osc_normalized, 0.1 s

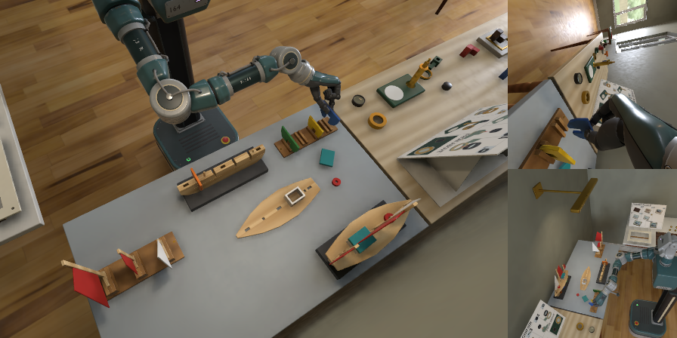R 541 258 96, 65 4 -76, 5 99 9, 0, tips 15 38 124, 16 54 126, 7 44 65, -10 41 58, -21 40 52. Base. Camera 874 -294 825, -34 29 -89, 55 83 6

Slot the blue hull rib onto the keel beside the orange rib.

[-0.028, -0.094, 0.080, 0.000, 0.000, 0.000, 1.00, 0.000, 0.000, 0.000, 0.000, 0.000, 0.000, 0.000, 0.000, 0.000, 0.000, 0.000, 0.000, 0.000, 0.000, 0.000, 0.000, 0.000, 0.000]
